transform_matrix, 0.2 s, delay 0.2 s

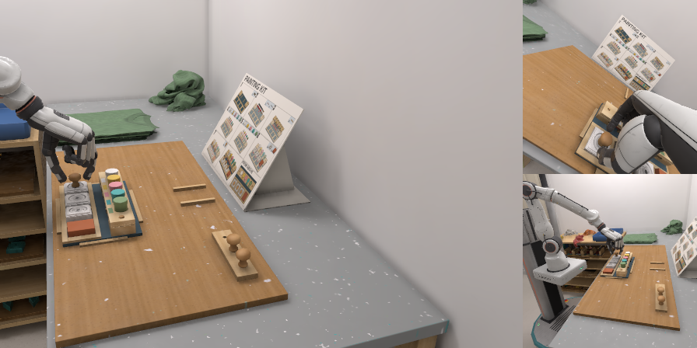R 444 225 875, 0 0 -100, 97 22 0, 21, tips 22 37 176, 22 96 178, 10 62 97, -14 57 86, -31 56 78. Base. Camera 733 -1030 1416, 14 91 -40, 99 -14 4
matrix: -0.225 0.974 0.000 0.444 0.974 0.225 0.000 0.225 0.000 0.000 -1.000 0.875; gripper: 0.021; thumb: 0.022 0.037 0.176; index: 0.022 0.096 0.178; middle: 0.010 0.062 0.097; ring: -0.014 0.057 0.086; little: -0.031 0.056 0.078
base: 0.000 0.000 0.000

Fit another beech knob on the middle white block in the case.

matrix: -0.225 0.974 0.000 0.446 0.974 0.225 0.000 0.216 0.000 0.000 -1.000 0.899; gripper: 0.022; index: 0.022 0.097 0.178; middle: 0.009 0.062 0.100; ring: -0.014 0.056 0.091; little: -0.031 0.056 0.080
